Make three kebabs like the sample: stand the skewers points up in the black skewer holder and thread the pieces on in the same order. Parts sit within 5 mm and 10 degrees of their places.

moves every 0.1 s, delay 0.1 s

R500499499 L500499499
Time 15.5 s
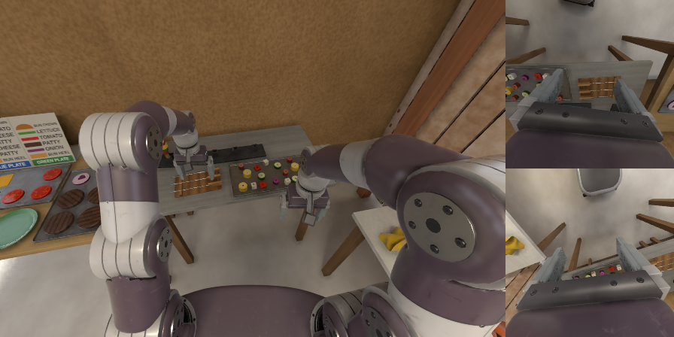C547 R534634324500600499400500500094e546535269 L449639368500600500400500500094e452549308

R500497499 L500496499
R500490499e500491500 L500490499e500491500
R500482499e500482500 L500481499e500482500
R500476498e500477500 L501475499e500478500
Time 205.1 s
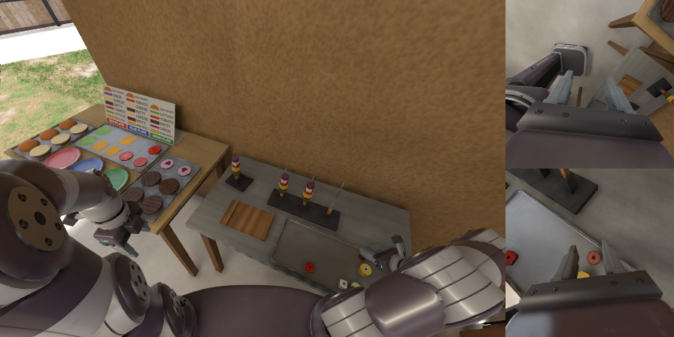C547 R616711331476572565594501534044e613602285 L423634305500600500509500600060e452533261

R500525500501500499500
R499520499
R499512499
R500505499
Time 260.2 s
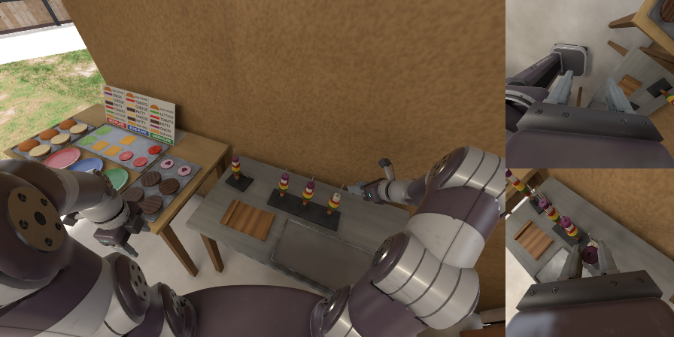C547 R594654367471572563591500542031e582558297 L423634305500600500509500600060e452533261

hold
hold
hold
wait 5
R500499498
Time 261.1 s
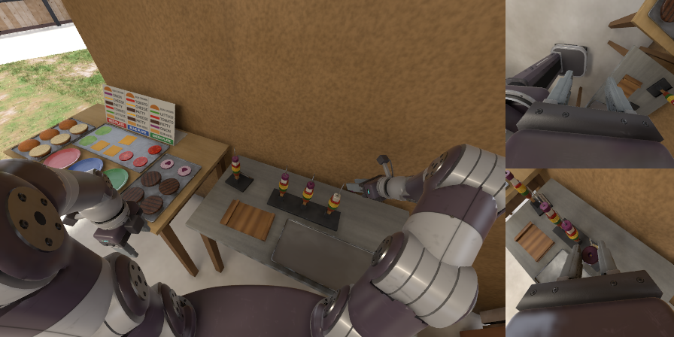C547 R594653369471572563591500542031e581558297 L423634305500600500509500600060e452533261

hold
R500499498
hold
hold
R497499505
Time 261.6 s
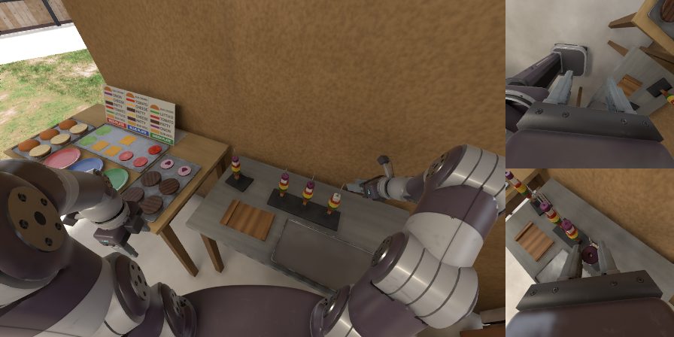C547 R594653369471572563591500542031e581558297 L423634305500600500509500600060e452533261

R494499511
R491499517
R489500520
R492502517500500500500
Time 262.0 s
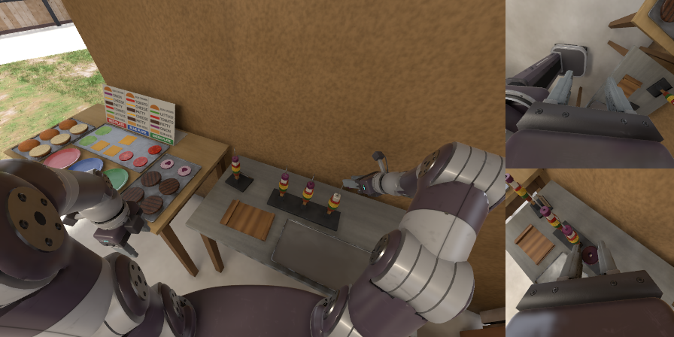C547 R591653374471572563591500542031e580559300 L423634305500600500509500600060e452533261

R495504510
R498505504
R499509500
R500516499
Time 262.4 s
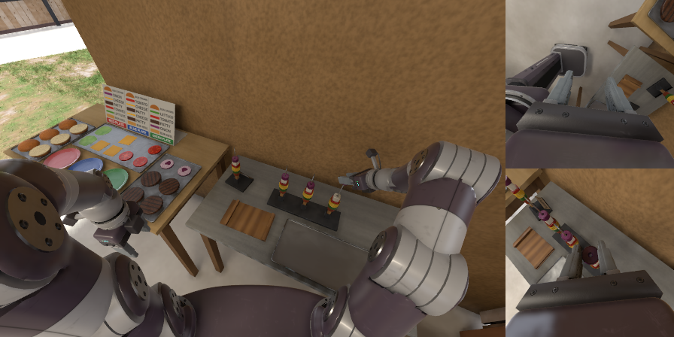C547 R589655379471572563591500542031e580561303 L423634305500600500509500600060e452533261

R500525499
R500535499
R500541499
R500535499
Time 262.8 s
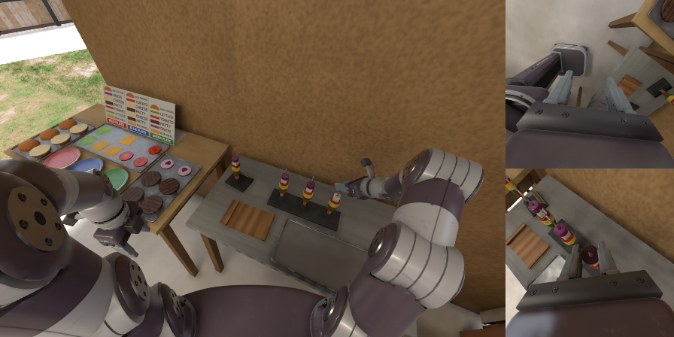C547 R589668379471572563591500542031e582568307 L423634305500600500509500600060e452533261

R500526499
R500514499
R499504499500500500513
R499500498
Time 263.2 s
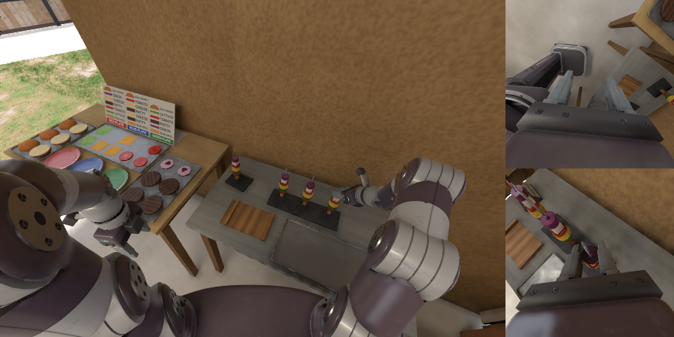C547 R589678379471572563591500542036e585577311 L423634305500600500509500600060e452533261

hold
hold
hold
R502498495
R504496489
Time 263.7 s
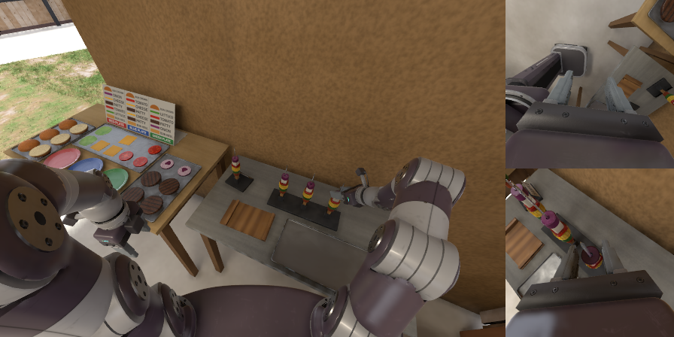C547 R589678378471572562591500542044e585578311 L423634305500600500509500600060e452533261

R508493479
R513490470
R516487461
R517483455500500500540
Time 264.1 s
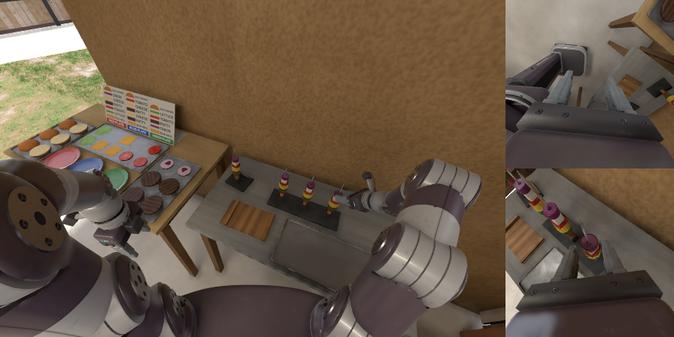C547 R593676370471572563591500542044e587574306 L423634305500600500509500600060e452533261

R516479452500500500540
R513476452500500500539
R510477455
R507480462499499500500
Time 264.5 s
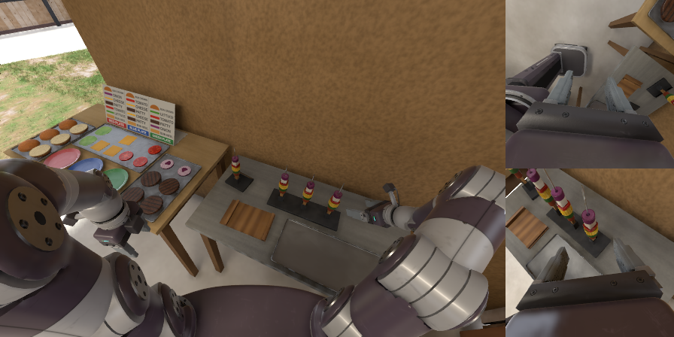C547 R600667351471572564591500542093e590565292 L423634305500600500509500600060e452533261

R504485473
R502491483
R501495492
hold
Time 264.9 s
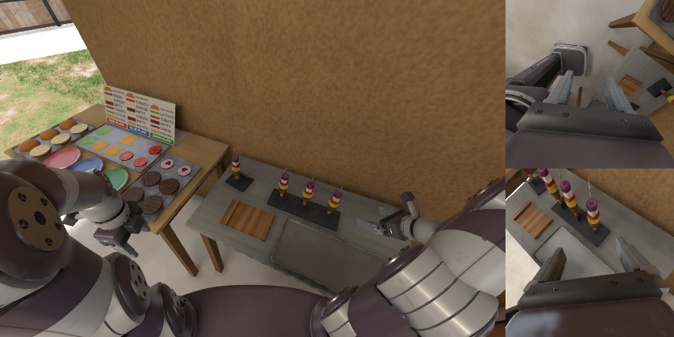C547 R603661340471572563591500542094e590559284 L423634305500600500509500600060e452533261

hold
hold
hold
hold
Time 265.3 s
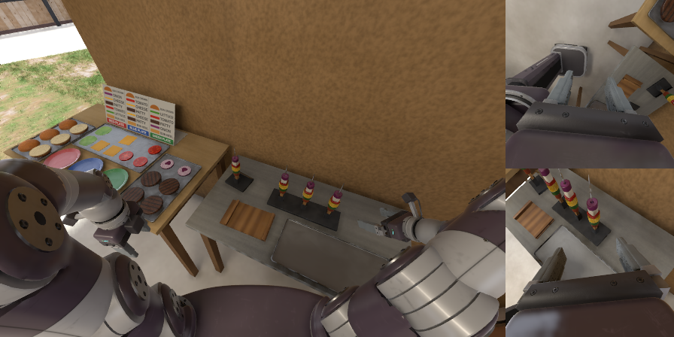C547 R603660339471572563591500542094e589559284 L423634305500600500509500600060e452533261

hold
hold
hold
hold
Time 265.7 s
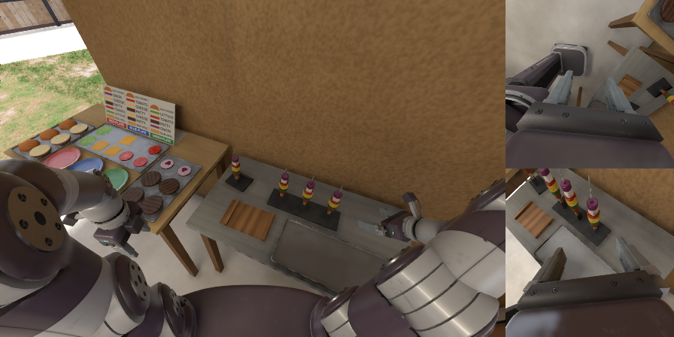C547 R603660339471572563591500542094e589559284 L423634305500600500509500600060e452533261

hold
hold
hold
hold
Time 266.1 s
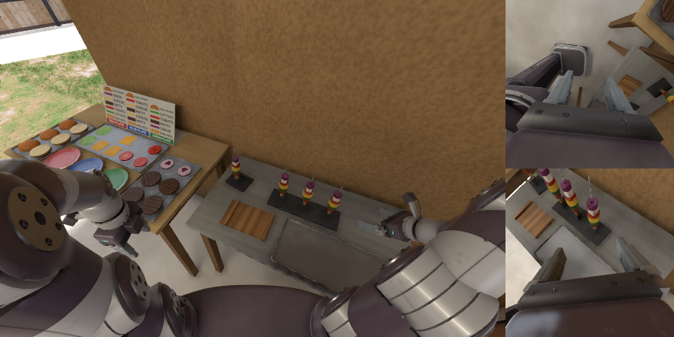C547 R603660339471572563591500542094e589559284 L423634305500600500509500600060e452533261

done
